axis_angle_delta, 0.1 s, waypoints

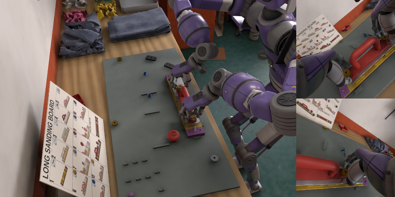R 429 -51 68, 0 0 -100, 89 -45 0, 29, tips 14 24 124, 24 67 125, 6 69 126, -10 41 58. L 429 133 68, -1 0 -100, -98 19 1, 28, tips 16 -25 124, 24 -69 125, 6 -68 125, -10 -41 58. Base. Camera 695 855 915, -9 -71 -70, -98 19 -7

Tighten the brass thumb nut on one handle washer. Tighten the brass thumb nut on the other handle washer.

right position: 0.0 0.0 0.0; rotation: 0.00 0.00 1.00 40.0; gripper: 3.3; thumb: 0.0 -0.2 0.0; index: 0.0 0.3 0.0; middle: 0.0 0.2 0.0; ring: 0.0 -0.1 0.7
left position: 0.1 -0.1 0.0; rotation: 0.01 -0.01 1.00 40.2; gripper: 3.3; thumb: 0.0 0.3 0.0; index: 0.0 -0.3 0.0; middle: 0.1 -0.2 0.0; ring: 0.0 0.1 0.7
base: -0.1 0.0 0.0
